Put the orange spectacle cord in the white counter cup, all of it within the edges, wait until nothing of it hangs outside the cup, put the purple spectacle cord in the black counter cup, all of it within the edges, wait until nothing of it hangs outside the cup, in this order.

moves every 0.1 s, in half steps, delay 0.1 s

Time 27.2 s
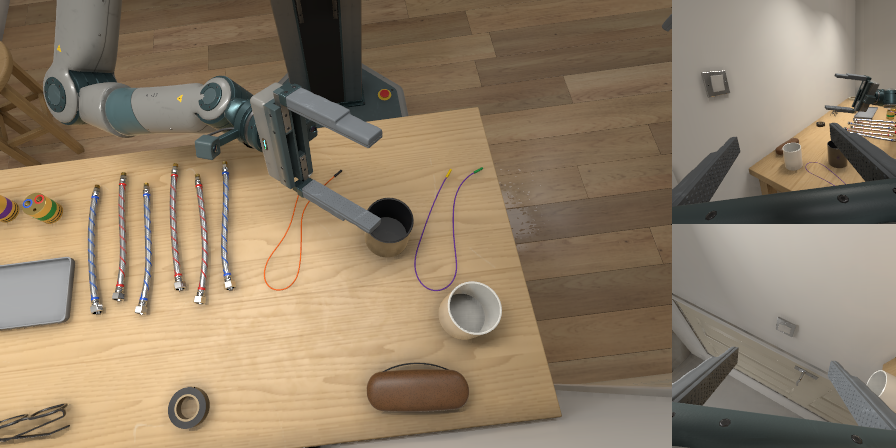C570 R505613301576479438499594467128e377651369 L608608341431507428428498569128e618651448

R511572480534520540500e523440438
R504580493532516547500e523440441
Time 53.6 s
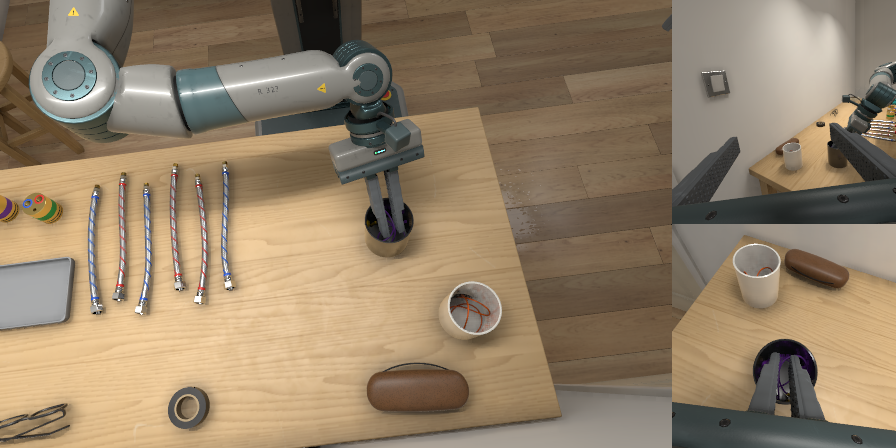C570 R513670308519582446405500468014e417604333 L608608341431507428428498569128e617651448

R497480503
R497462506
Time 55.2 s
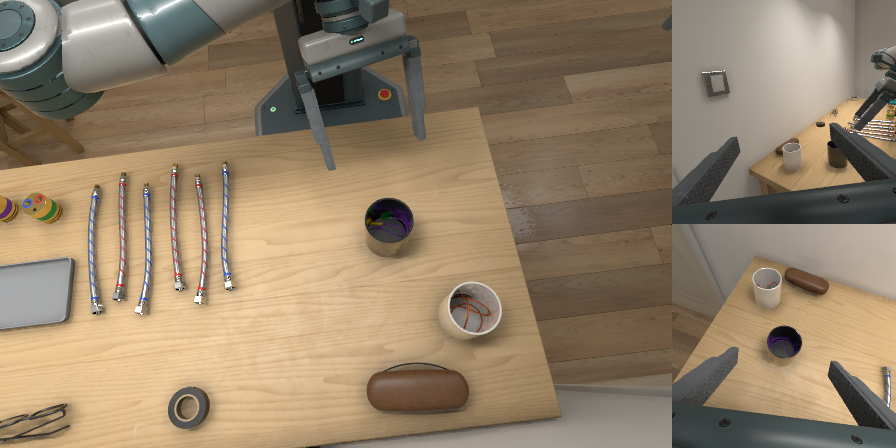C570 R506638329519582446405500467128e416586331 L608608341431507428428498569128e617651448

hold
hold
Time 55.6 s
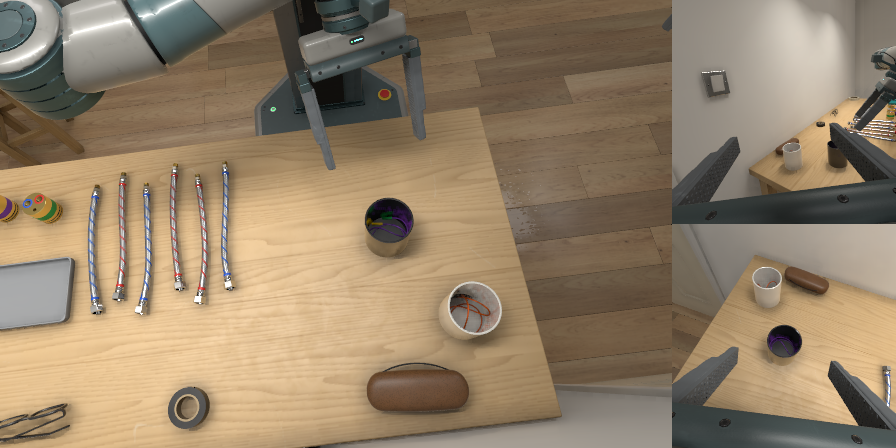C570 R506638329519582446405500467128e416586331 L608608341431507428428498569128e617651448

hold
hold
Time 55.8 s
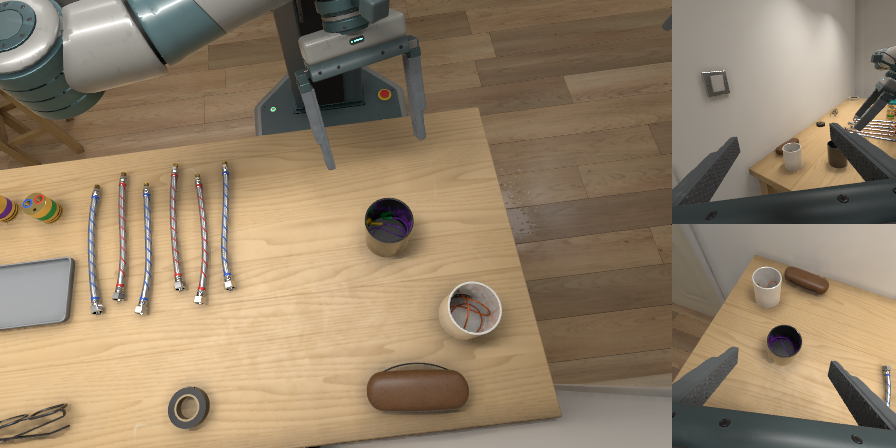C570 R506638329519582446405500467128e416586331 L608608341431507428428498569128e617651448

hold
hold
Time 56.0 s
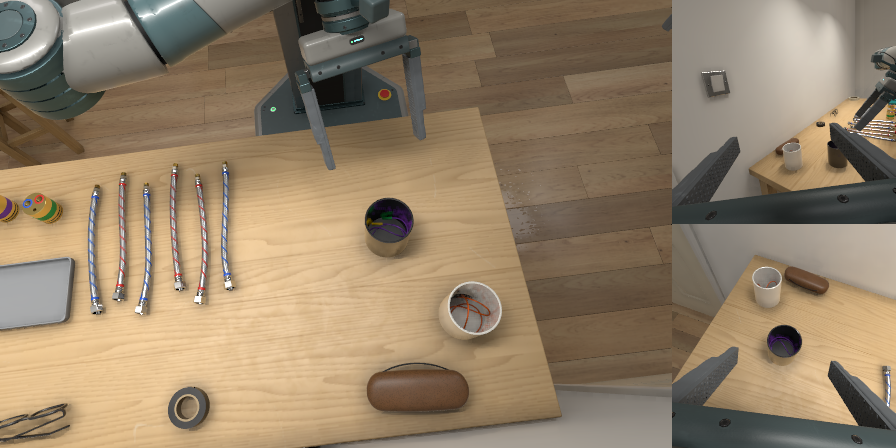C570 R506638329519582446405500467128e416586331 L608608341431507428428498569128e617651448

hold
hold
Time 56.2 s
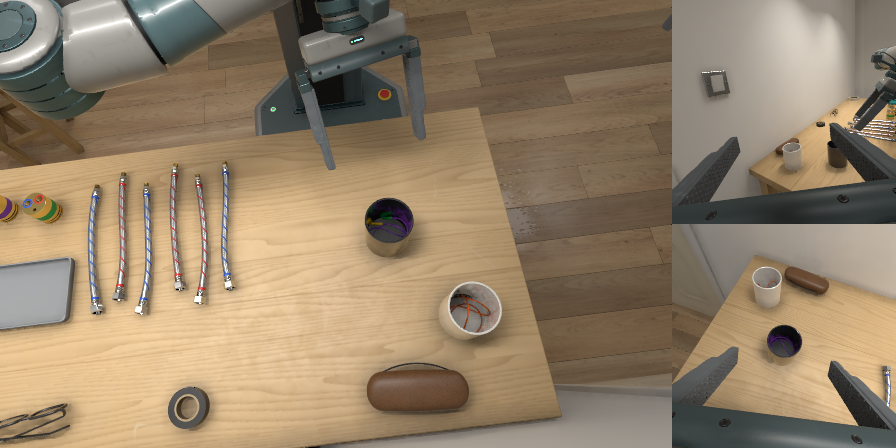C570 R506638329519582446405500467128e416586331 L608608341431507428428498569128e617651448

hold
hold
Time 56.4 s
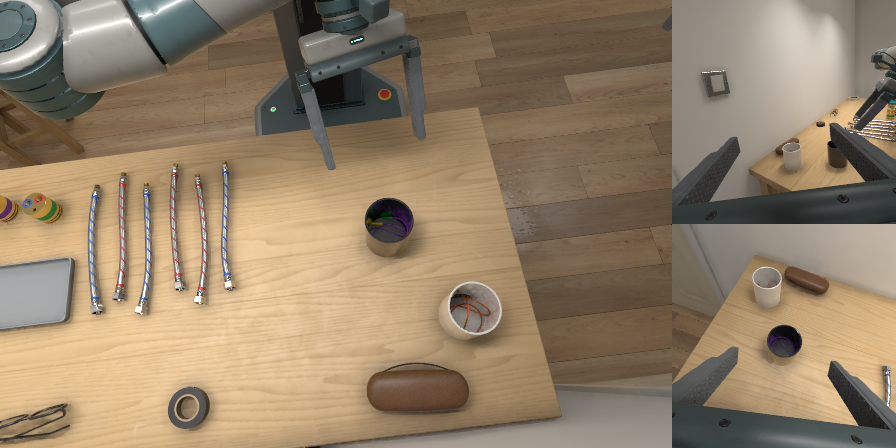C570 R506638329519582446405500467128e416586331 L608608341431507428428498569128e617651448

hold
hold
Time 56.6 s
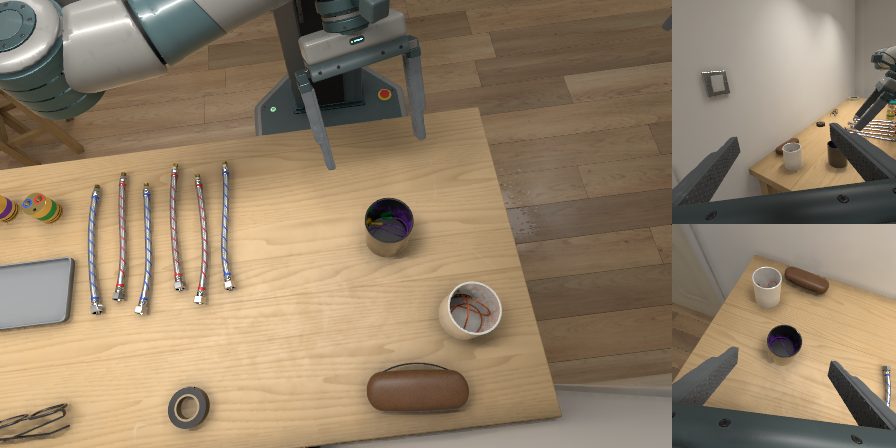C570 R506638329519582446405500467128e416586331 L608608341431507428428498569128e617651448

done
